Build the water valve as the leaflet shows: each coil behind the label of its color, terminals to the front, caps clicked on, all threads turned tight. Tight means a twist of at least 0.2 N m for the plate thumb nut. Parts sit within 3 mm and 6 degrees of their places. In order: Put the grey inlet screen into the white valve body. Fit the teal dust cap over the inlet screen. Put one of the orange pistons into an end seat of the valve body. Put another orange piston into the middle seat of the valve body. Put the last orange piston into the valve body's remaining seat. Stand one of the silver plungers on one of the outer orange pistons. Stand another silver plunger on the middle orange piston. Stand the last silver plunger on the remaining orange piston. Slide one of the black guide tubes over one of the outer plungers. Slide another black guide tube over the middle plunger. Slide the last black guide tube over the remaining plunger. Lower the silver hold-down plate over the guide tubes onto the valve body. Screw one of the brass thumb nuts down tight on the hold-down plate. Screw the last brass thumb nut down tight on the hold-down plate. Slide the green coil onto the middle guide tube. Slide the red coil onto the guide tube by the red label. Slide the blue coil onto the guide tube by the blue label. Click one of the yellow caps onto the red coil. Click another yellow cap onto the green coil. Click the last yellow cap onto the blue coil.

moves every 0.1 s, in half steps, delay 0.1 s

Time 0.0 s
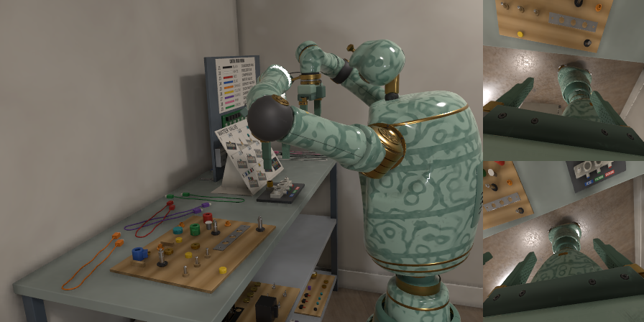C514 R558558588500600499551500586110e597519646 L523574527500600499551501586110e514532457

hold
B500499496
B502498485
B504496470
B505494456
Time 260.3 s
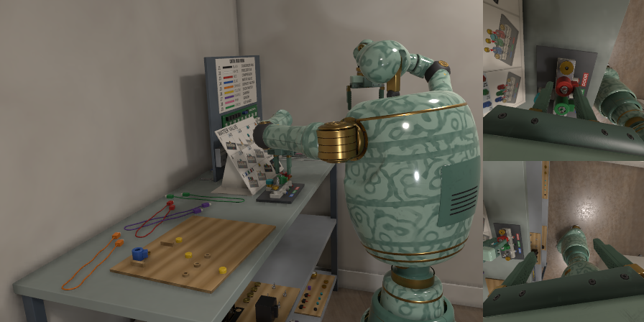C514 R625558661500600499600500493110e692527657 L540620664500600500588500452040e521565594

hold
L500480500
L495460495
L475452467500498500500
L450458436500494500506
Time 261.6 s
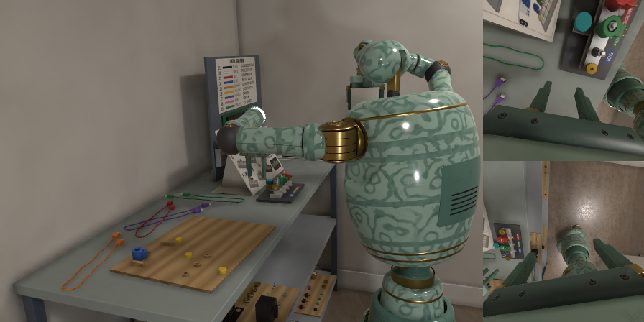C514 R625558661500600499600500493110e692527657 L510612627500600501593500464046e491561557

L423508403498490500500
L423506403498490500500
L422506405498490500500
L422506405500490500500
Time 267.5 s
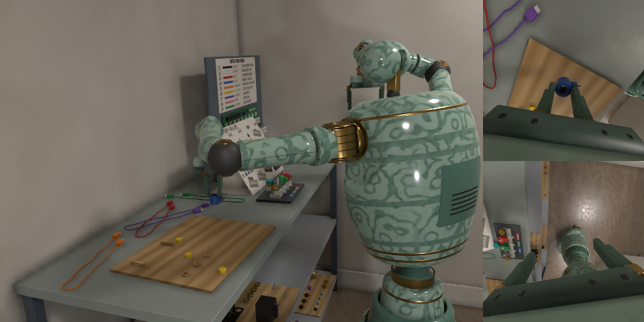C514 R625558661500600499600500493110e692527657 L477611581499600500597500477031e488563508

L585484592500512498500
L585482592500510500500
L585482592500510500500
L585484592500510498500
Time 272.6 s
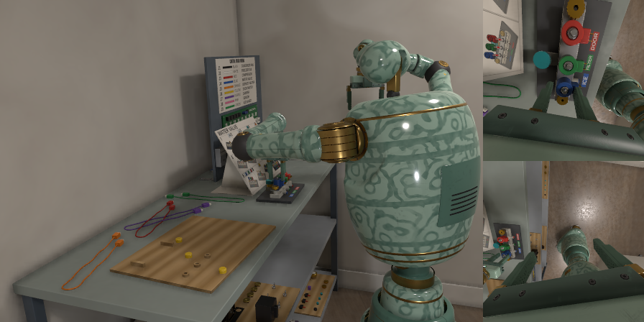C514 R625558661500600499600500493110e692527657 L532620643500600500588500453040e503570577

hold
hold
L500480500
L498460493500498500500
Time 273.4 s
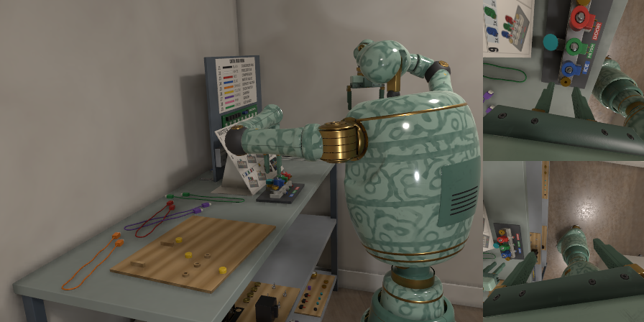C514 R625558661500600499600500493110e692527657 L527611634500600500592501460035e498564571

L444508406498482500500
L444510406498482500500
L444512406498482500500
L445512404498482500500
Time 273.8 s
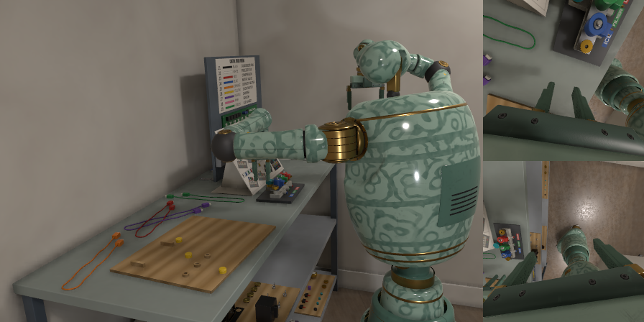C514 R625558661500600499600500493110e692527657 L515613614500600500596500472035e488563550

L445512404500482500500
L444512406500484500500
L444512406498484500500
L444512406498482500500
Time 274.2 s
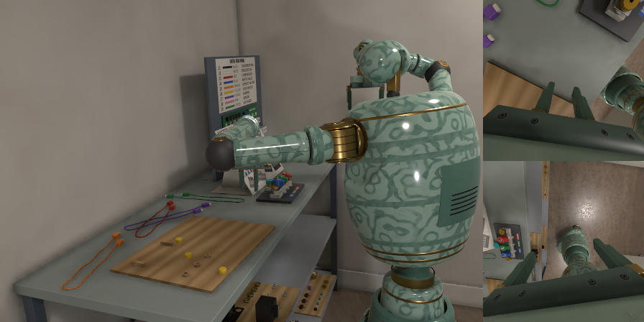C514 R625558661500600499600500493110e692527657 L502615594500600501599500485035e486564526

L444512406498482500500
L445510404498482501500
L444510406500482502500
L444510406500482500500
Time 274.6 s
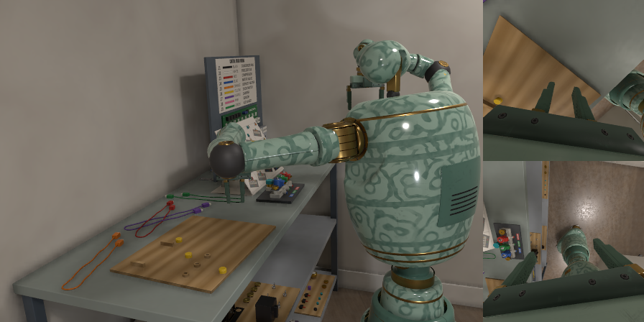C514 R625558661500600499600500493110e692527657 L490618573500600500600500498035e490563503

L444510406498482500500
L444512406498484500500
L444512408500484502500
L446510409500482502500
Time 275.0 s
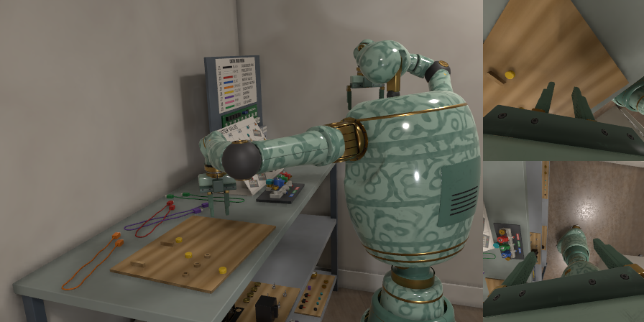C514 R625558661500600499600500493110e692527657 L478620553500600500599500511035e499560486

L446510407500482500500
L444510406500482500500e534496463
L444510406500482502500e530500468
L447510411500484502500e522500478
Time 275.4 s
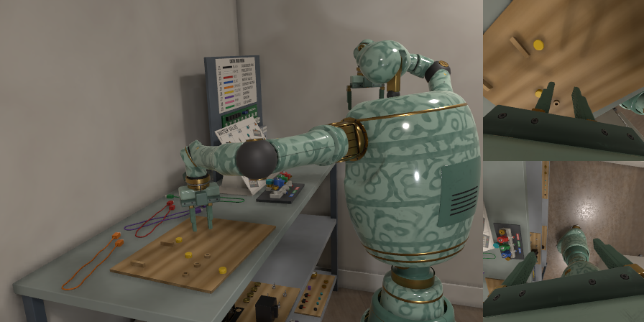C514 R625558661500600499600500493110e692527657 L466623533500600500597499525035e507557475

L457514430498486501500e513500487
L472522452498490501500
L485524476500494500500
L496520493
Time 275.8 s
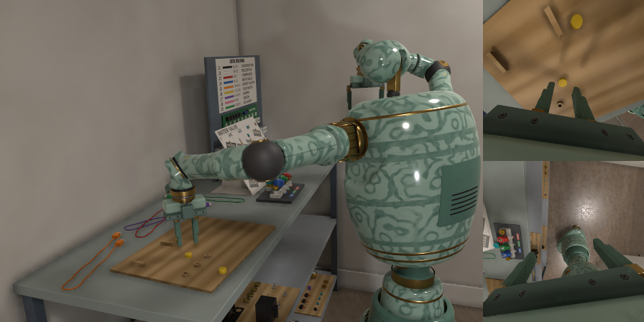C514 R625558661500600499600500493110e692527657 L458627519500600500594500534035e510557472

L500512500
hold
hold
hold
hold
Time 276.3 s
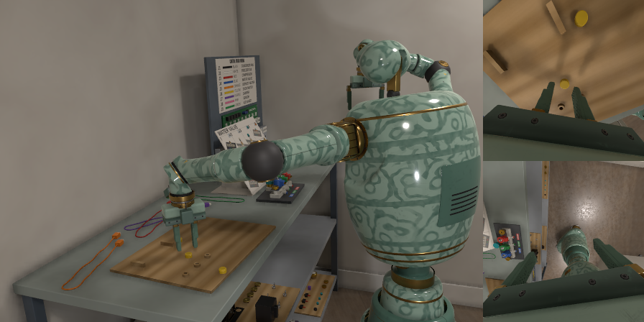C514 R625558661500600499600500493110e692527657 L457629519500600500594500534035e510558472

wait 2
L501516502
L501530502
L501526502
L500516500
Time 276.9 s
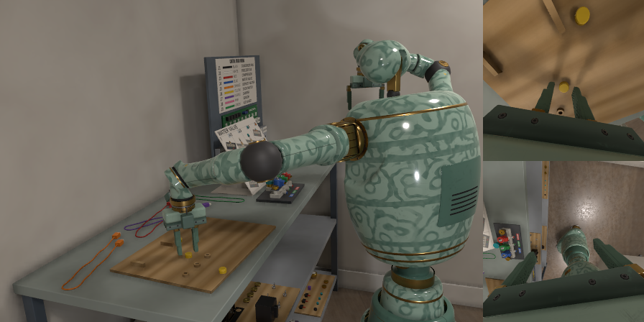C514 R625558661500600499600500493110e692527657 L458633519500600500594500534035e509558473

L500506500
hold
hold
L500500500500500500465
hold
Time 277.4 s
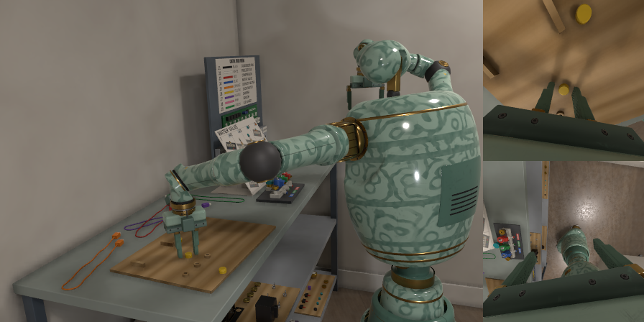C514 R625558661500600499600500493110e692527657 L457635519500600500594500534035e509558473

hold
hold
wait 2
L502480500
L506462508500498500500
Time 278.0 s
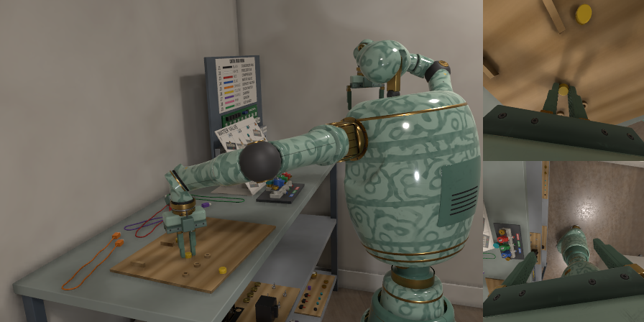C514 R625558661500600499600500493110e692527657 L457635519500600500594500534019e509558473

L528460544500492500500
L550468584500484500500e484498517
L561476605500482500500e473506528
L562482610500482498500e464510539
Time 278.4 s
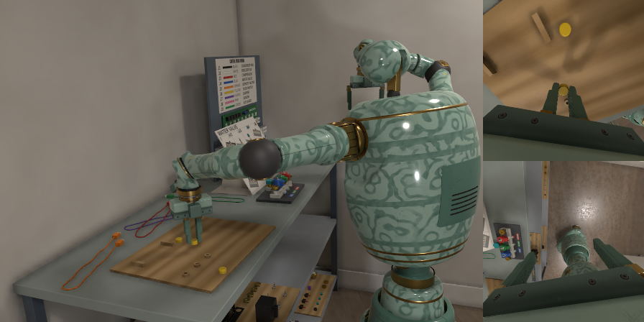C514 R625558661500600499600500493110e692527657 L463627529499600500592501540019e508557474

L564484610500482498500
L564482610500482498500
L564482610500484498500
L564482610502482499500
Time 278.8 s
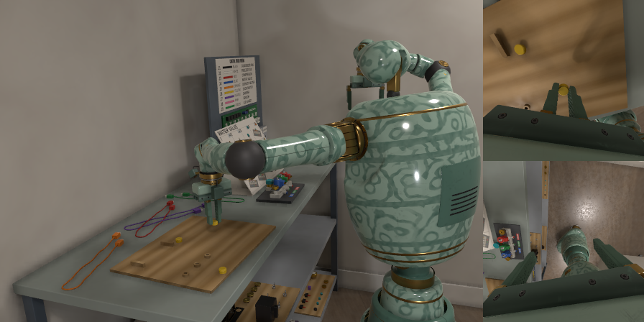C514 R625558661500600499600500493110e692527657 L477623553499600499585501552019e499559485

L564484610502482499500
L564484610500482498500
L564482608500482500500e465514611
L562482608500482500500
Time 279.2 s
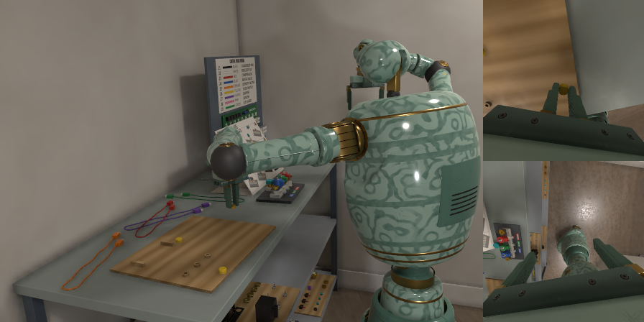C514 R625558661500600499600500493110e692527657 L491620577500600499578500563019e489565505

L562480610502482499500
L564482610502482499500
L564482608500482500500
L564482608500482500500
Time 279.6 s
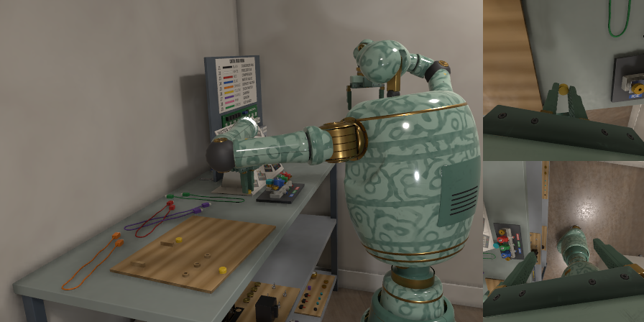C514 R625558661500600499600500493110e692527657 L504616601500600499568501573019e486565532

L562482608502482499500
L562482608502482499500
L562482610502482499500
L562482610502482500500
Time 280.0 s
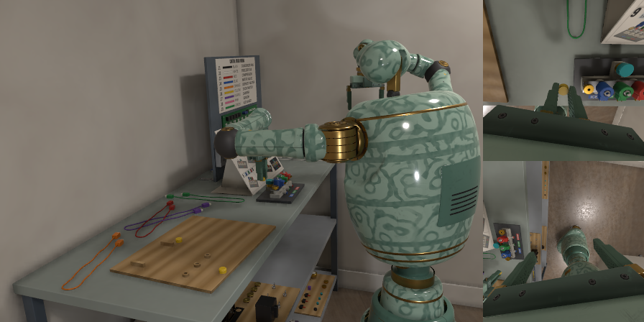C514 R625558661500600499600500493110e692527657 L518612625500600499558501582019e491562559

L564482610502482500500
L562484608504482501500
L558492600504484499500
L549502588504484499500
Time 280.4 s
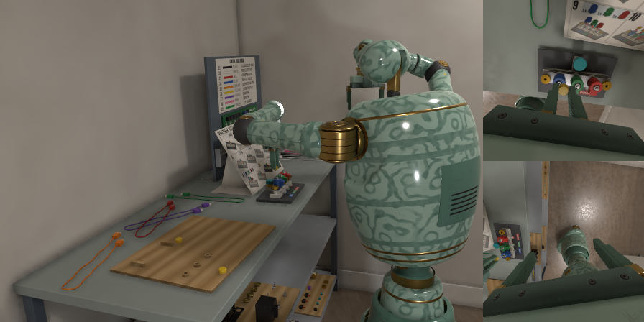C514 R625558661500600499600500493110e692527657 L532609649500600498546502589019e507557582

L534516564502488500500
L519528540502492500500
L506528518
L499520504
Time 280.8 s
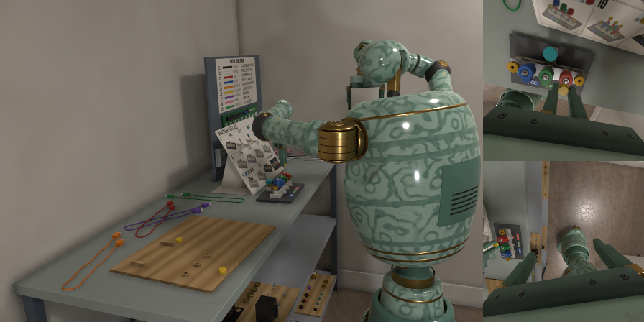C514 R625558661500600499600500493110e692527657 L541612663500600499538501593019e521559594

L498510500
hold
hold
L499500498
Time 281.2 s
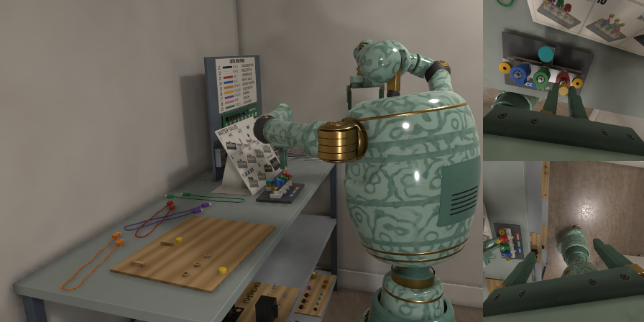C514 R625558661500600499600500493110e692527657 L541614664500600500537500593019e522561595

hold
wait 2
L498500500
L497504497
L497506497
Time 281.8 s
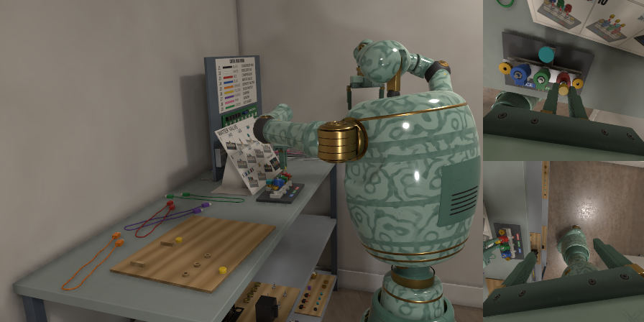C514 R625558661500600499600500493110e692527657 L541615664500600500538500593019e521561595

L499508498
L499510498
L500510498
L500510498
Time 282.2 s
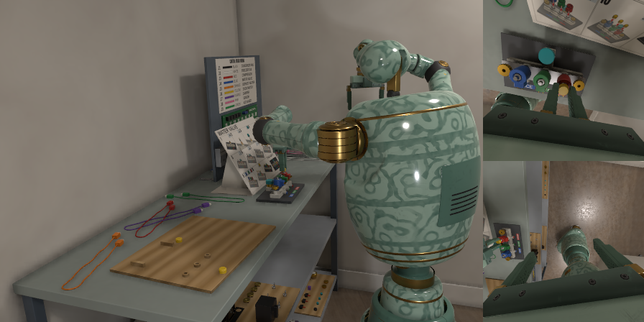C514 R625558661500600499600500493110e692527657 L540616664500600500538500593019e521562594

L500500500500500500500
hold
hold
hold
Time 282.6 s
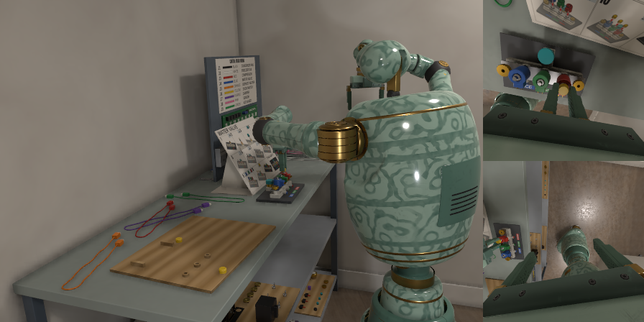C514 R625558661500600499600500493110e692527657 L540616664500600500538500593019e521562594

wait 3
L499498498
L499498496
L499500496
L500504498
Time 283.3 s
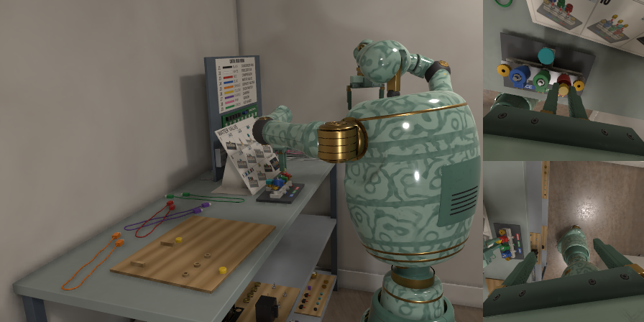C514 R625558661500600499600500493110e692527657 L540616664500600500538500593019e520562594

L500506498
L500510498
L499512498
L500500500500500500500
L499500498
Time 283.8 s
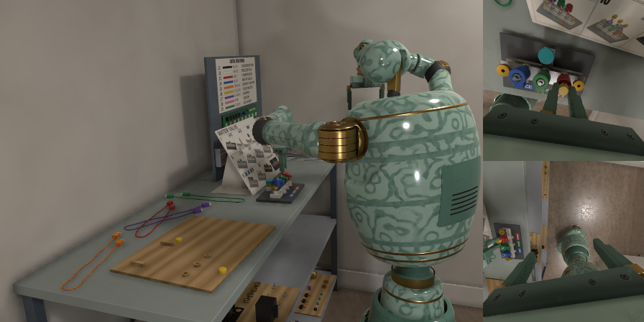C514 R625558661500600499600500493110e692527657 L540616664500600501538499593019e520562594

hold
hold
hold
L500500498
L500498498498500500500
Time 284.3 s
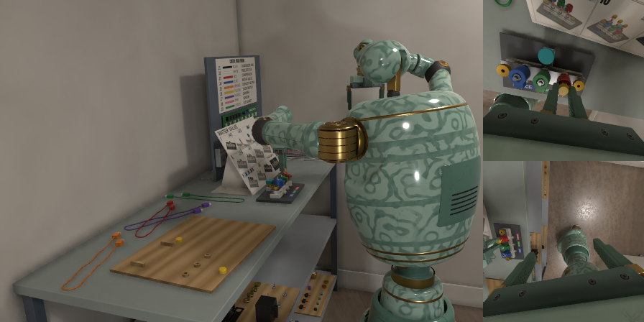C514 R625558661500600499600500493110e692527657 L540616664500600501537499593019e520562594

L500494498
L500488498
L500490498
hold
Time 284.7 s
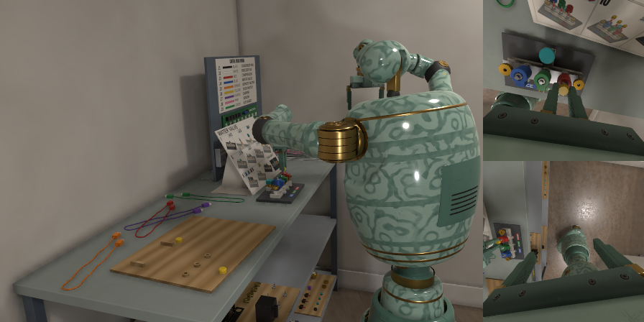C514 R625558661500600499600500493110e692527657 L540615664500600500537500593019e520561594

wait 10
L500502500
L502506500
L502508500
L500508500
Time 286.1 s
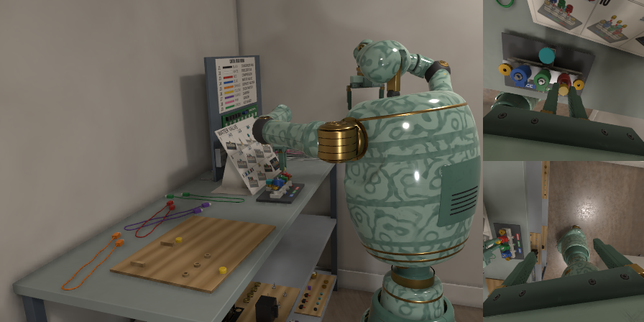C514 R625558661500600499600500493110e692527657 L540616664500600500537500593019e521561594

L500508500
L500508498
L500508498
hold
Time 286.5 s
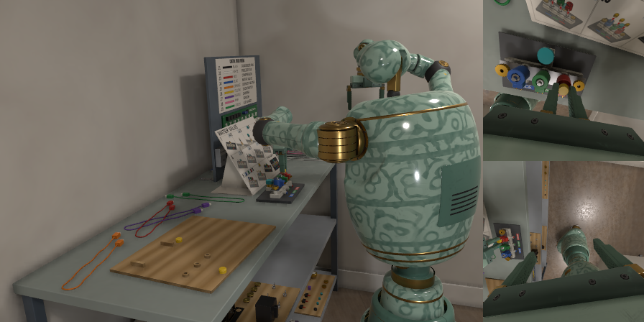C514 R625558661500600499600500493110e692527657 L541618664500600500537500593019e521562594

hold
L500506500
L500508500
L500512498
L500514498
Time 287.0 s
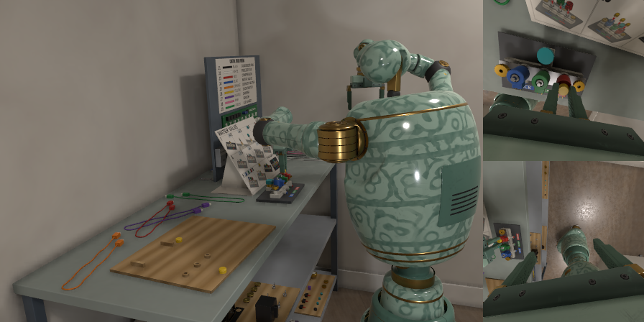C514 R625558661500600499600500493110e692527657 L541618664500600500537500593019e521563594

hold
hold
L499508498
L499502498
L500498498
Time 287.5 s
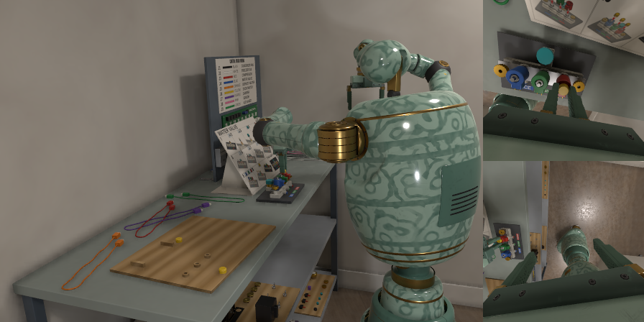C514 R625558661500600499600500493110e692527657 L541618664500600501537499593019e521563594

L500494498
hold
hold
L500496498500500500510
hold
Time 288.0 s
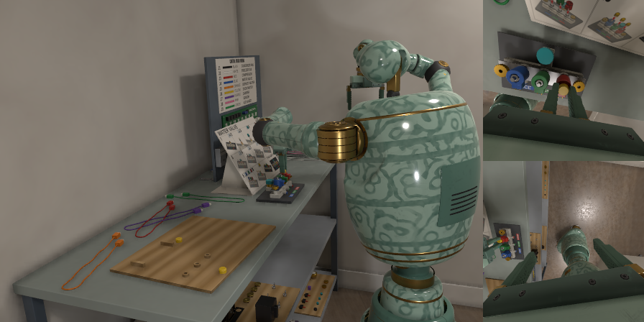C514 R625558661500600499600500493110e692527657 L541618664500600500537500593019e521563594

L500498498
hold
hold
hold
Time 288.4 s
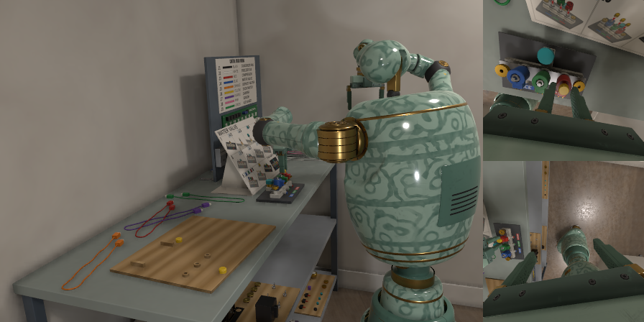C514 R625558661500600499600500493110e692527657 L541618664500600500537500593029e521562594

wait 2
L500480498
L496462491
L483460451
L471468409500500500505
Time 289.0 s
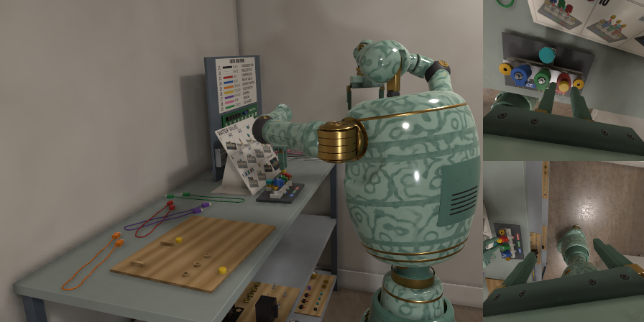C514 R625558661500600499600500493110e692527657 L540614663500600500537500593029e520560594

L462486386
L459502381498500500500
L461510381
L461510380
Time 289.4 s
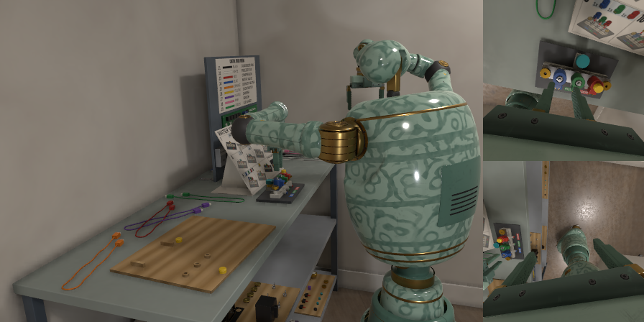C514 R625558661500600499600500493110e692527657 L533610641500600501537499593034e501557576

L459510379
L459512379
L461512380
L461512380496500501500
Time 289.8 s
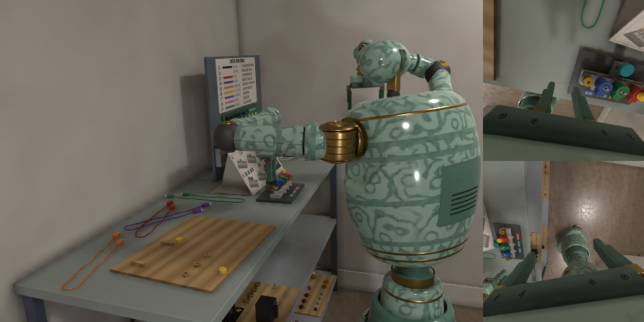C514 R625558661500600499600500493110e692527657 L524613615500600501537499593034e489558551

L461510380
L459510379
L459512379
L461512380
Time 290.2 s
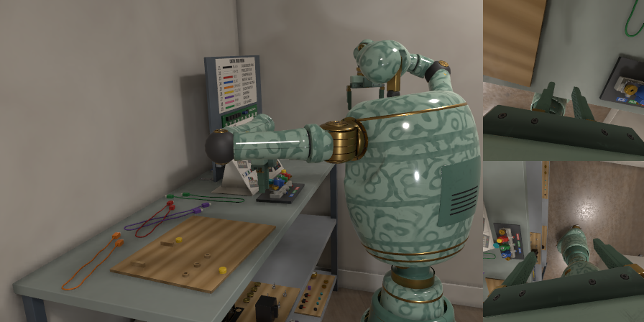C514 R625558661500600499600500493110e692527657 L515615590500600500537500593034e486560523

L461510381
L459510381498500501500
L459510379
L459510379
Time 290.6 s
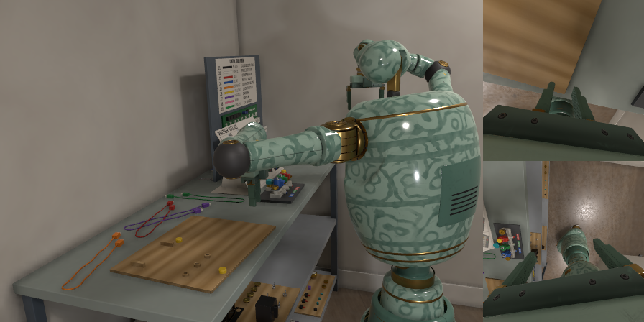C514 R625558661500600499600500493110e692527657 L506617564500600500537500593034e494561493

L459510379
L459510379e599508407
L459510379e602514418
L459510379e598518435
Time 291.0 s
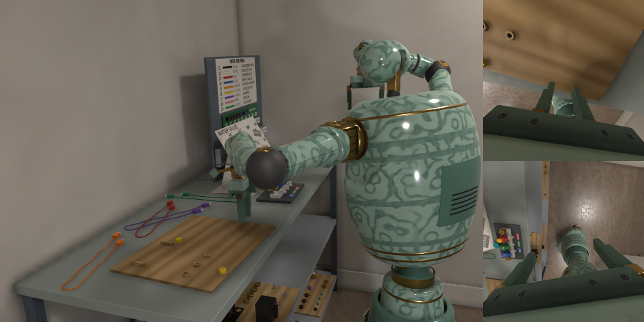C514 R625558661500600499600500493110e692527657 L498619538500600500538500593034e515562468

L459510379498498501500e590522452
L459510379e581522464
L462510384498500501500e565522477
L466510393e551520484
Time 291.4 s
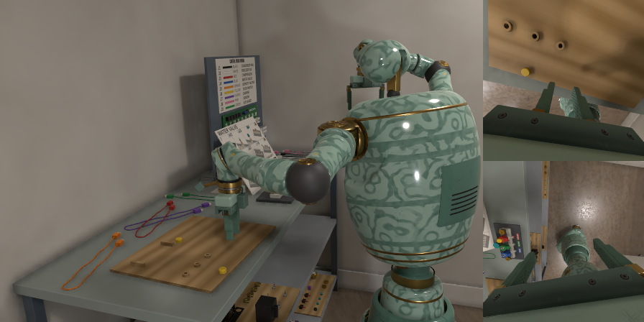C514 R625558661500600499600500493110e692527657 L489621513500600500537500593034e534567456

L473516417e533520491
L481522442e521526497
L489524469e510522500
L496522491
